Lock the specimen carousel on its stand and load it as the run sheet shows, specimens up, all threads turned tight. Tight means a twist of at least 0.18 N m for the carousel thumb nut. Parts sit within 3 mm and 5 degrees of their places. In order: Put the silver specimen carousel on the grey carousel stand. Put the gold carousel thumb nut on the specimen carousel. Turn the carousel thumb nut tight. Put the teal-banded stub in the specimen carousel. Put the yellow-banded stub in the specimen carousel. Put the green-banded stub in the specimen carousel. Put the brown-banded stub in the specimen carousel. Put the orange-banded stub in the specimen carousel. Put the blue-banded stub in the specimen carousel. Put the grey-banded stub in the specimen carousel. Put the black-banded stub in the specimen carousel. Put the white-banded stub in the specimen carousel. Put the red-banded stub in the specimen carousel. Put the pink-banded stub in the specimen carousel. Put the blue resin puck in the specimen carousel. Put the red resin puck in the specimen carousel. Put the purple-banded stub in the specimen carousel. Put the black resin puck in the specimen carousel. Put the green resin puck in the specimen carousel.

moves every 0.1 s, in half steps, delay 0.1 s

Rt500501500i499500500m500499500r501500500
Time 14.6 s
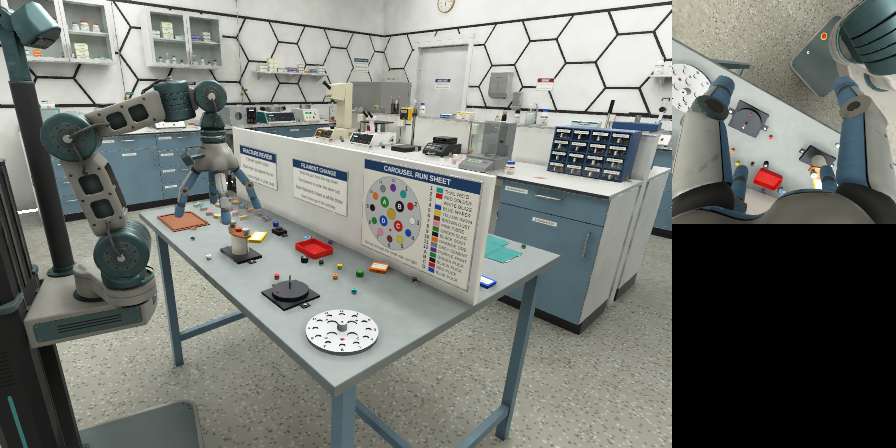C519 R429571483500600500458500591161t500407658i593500658m500593658r407500658e365526457

R504500497t500512500i488500500m500488500r512500500
R513500494500502500500
R538504486500506500500t500511499i489500499m500489499r511500499
R569508474500512500500t500511499i490500499m500490499r510500499
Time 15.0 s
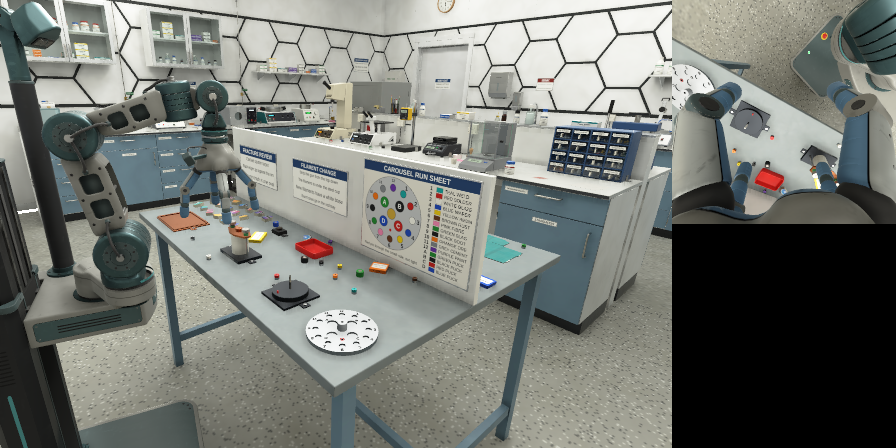C519 R431571482500600500458500591146t500418658i583500658m500583658r418500658e366525457

R597526462500516500500t500512500i489500500m500489500r511500500
R614550453500520500500t500512500i488500500m500488500r512500500
R623574449500522498500t500513500i488500500m500488500r512500500
R627588448500522498500t500512500i488500500m500488500r512500500
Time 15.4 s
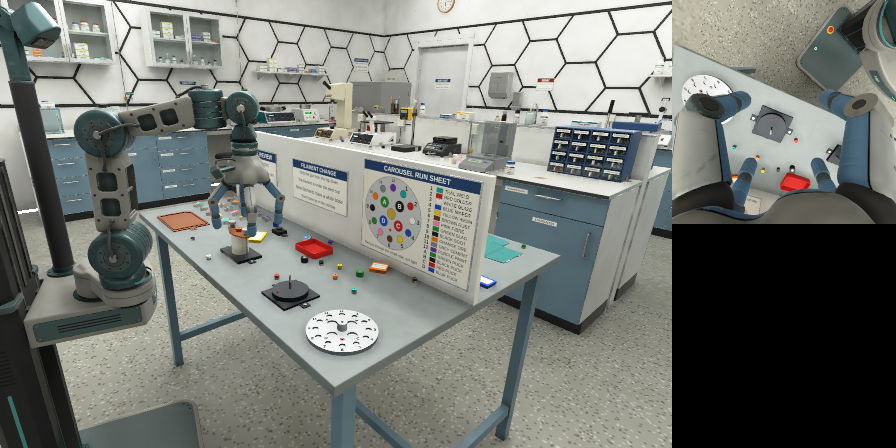C519 R449576475499600500468499595122t500431657i571500658m500571658r429500658e380524462

R627596448500522498500t500512500i488500500m500488500r512500500
R627598448499522496500t500512500i488500500m500488500r512500500
R626598451499520496500t500512500i488500500m500488500r512500500
R626596451499520496500t500512500i488500500m500488500r512500500
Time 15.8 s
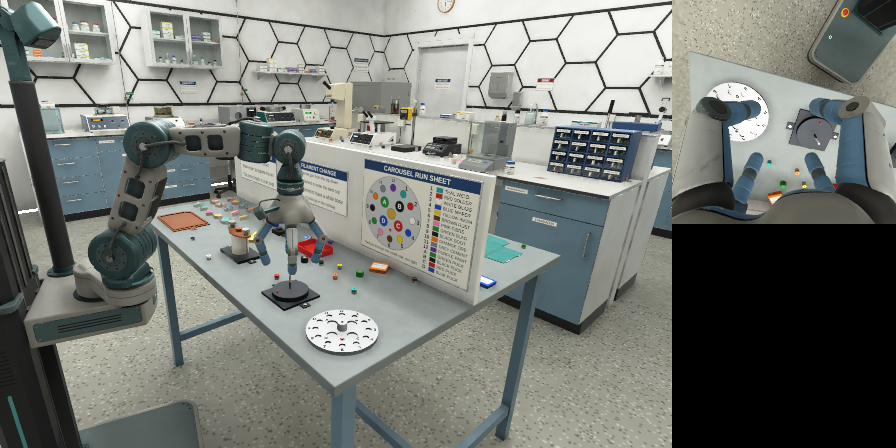C519 R479598462499600500485500599088t500449657i555500658m500555658r445500658e404529462

R620592452499520496500t500512500i488500500m500488500r512500500
R607582458499518496500t500512500i488500500m500488500r512500500
R578560471499514496500t500511500i488500500m500488500r513500500
R546536484t500505500i488500500m500488500r512500500
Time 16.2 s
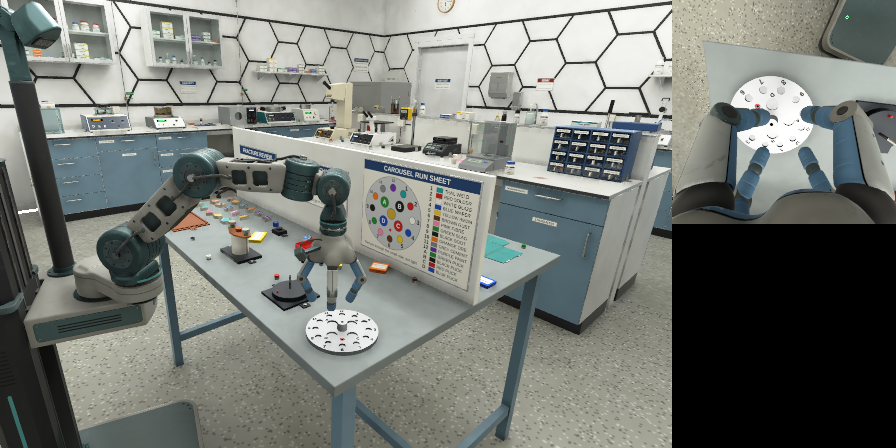C519 R502616452499600501499499600058t500464658i541500658m500541658r459500658e429545461

R521514494498504498500t500504500i494500500m500494500r506500500
Rt500501500
Rt500506498i493500497m500493497r508500497
R500500500500500498500t500501499i498500499m500498499r502500499
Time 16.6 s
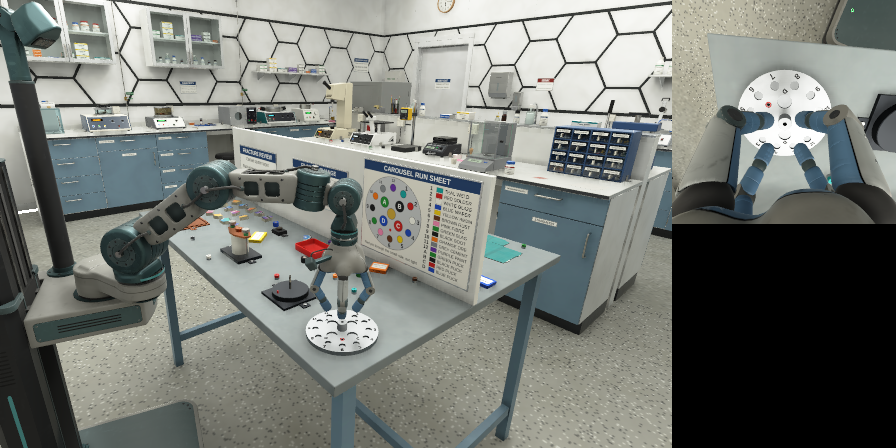C519 R506619451499600500501500600045t500469657i533500658m500533658r467500658e435551461

Rt500504499i492500498m500492498r508500498
R500500500t500507498i488500496m500488496r511500496
Rt500508497i487500495m500487495r513500495
Rt500495501i506500502m500506502r494500502
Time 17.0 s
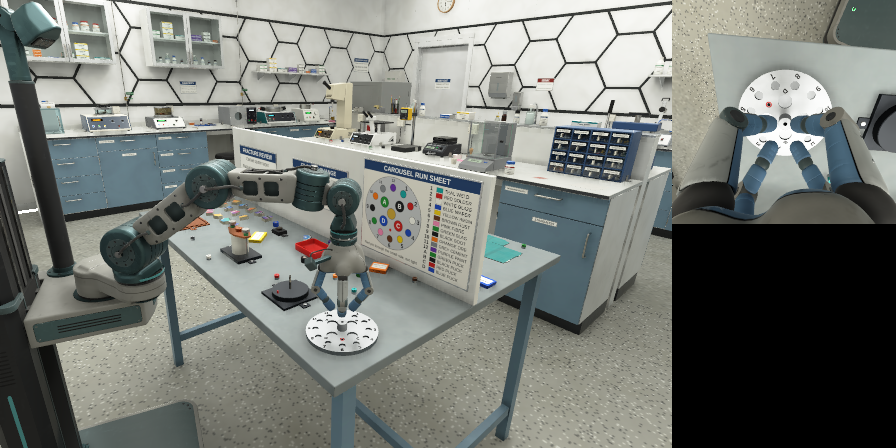C519 R506619451500600500501500600027t500476655i522500654m500522654r478500654e435551461

Rt500492503
R500506502i510500504m500510504
R501516504
R501530506500498500500r498500501
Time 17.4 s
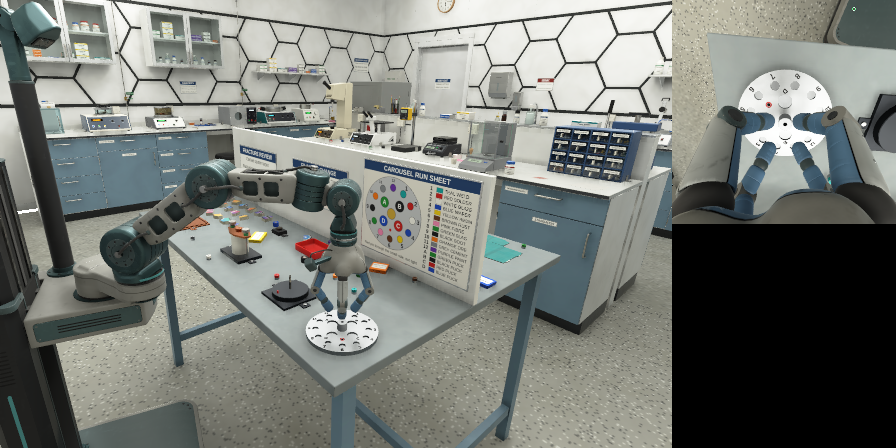C519 R506620451500600500501500600041t500470657i529500657m500529657r471500657e435551461

R503540508
R503544506
R501540504
R498526500
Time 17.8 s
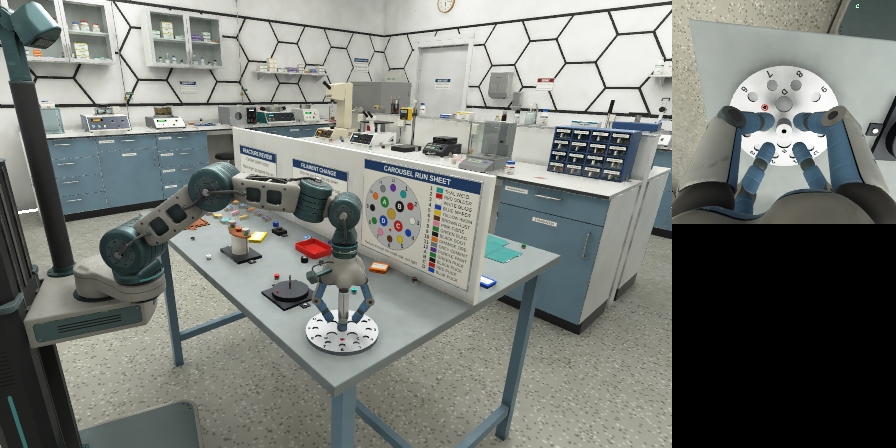C519 R507628452500600500500500600041t500470657i530500657m500530657r469500658e436552461

R500510500
R500502500
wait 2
R500500500
R500502500
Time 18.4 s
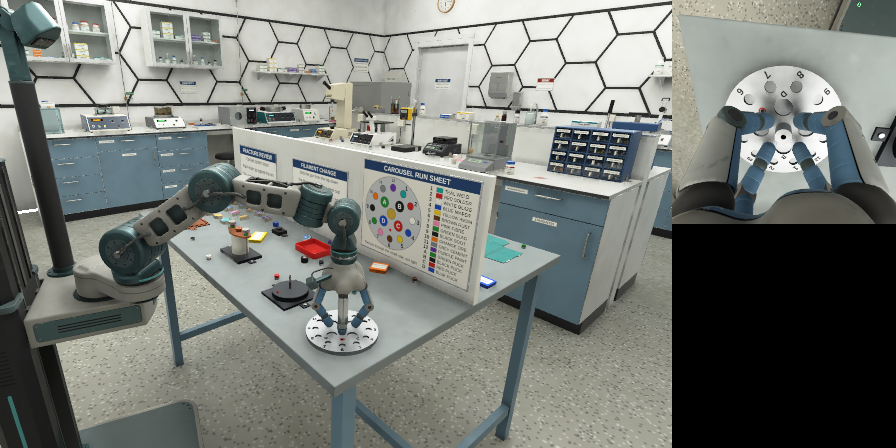C519 R506631452500600500500500600041t500470657i530500657m500530657r469500658e436553461

R500506500
R500508500
R500508500
R500508500
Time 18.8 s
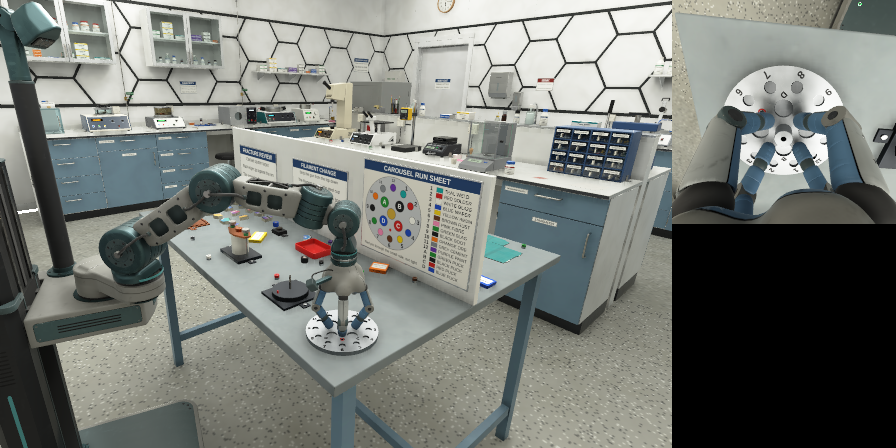C519 R507632452500600500500500600041t500470657i530500657m500530657r469500657e436553461

R500500500
hold
hold
hold
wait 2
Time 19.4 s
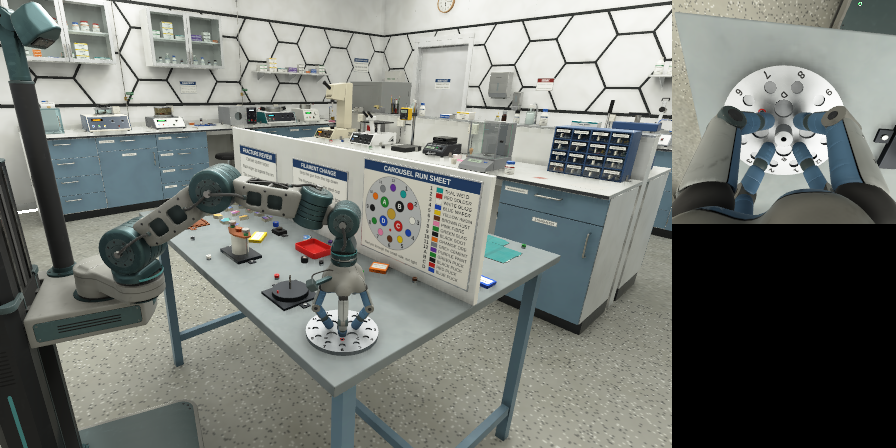C519 R507632452500600500500500600041t500470657i530500657m500530657r470500657e436553461

R500498500
R500494500
hold
hold
hold
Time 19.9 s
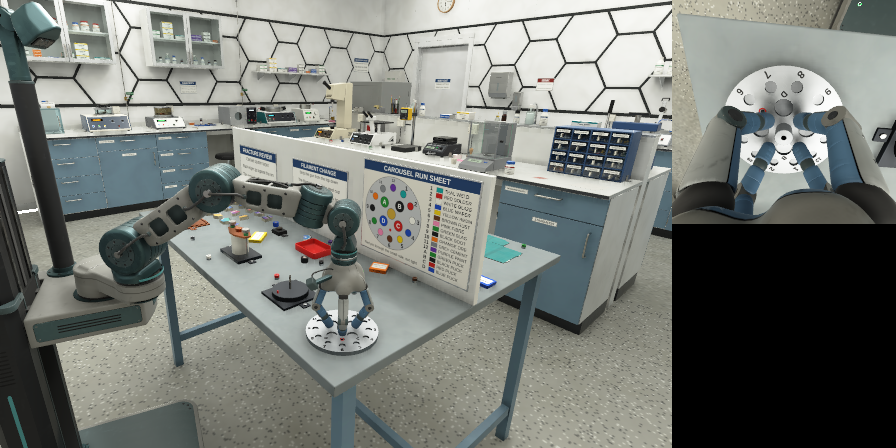C519 R507631452500600500500500600041t500470657i530500657m500530657r470500658e436553461

Rt500505500i496500500m500496500r505500500
hold
Rt500505500i496500500m500496500r505500500
Rt500505500i496500500m500496500r505500500
Rt500505500i496500500m500496500r505500500
